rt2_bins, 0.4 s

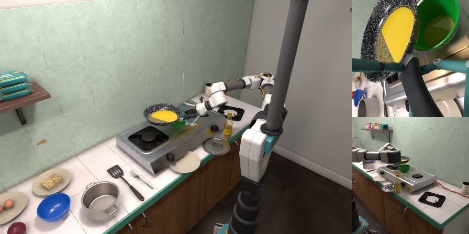R 558 -145 214, 73 27 -62, -58 -22 -78, 13, tips 0 -17 165, 5 10 164, -5 10 165. Base. Camera -204 868 1040, 53 -66 -54, -79 -62 -1

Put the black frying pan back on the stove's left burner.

0 146 182 103 127 128 140 242 128 128 128 128 128 128 128 128 128 128 128 128
